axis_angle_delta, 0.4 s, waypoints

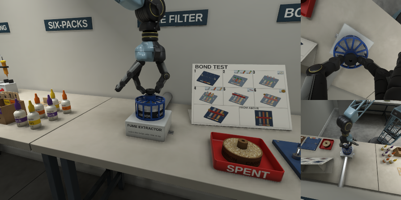R 949 -1 186, 0 0 -100, -98 18 0, 34, tips 0 -30 176, 30 125 157, 0 27 178, -30 121 160. Camera 720 -564 334, 36 88 -31, 93 -38 0

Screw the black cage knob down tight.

position: 0.0 0.0 -0.1; rotation: 0.00 0.00 -1.00 32.5; gripper: 1.6; thumb: 0.0 2.2 -0.8; index: 0.0 -1.0 0.8; middle: 0.0 -3.2 -1.4; ring: 0.0 -0.8 0.5
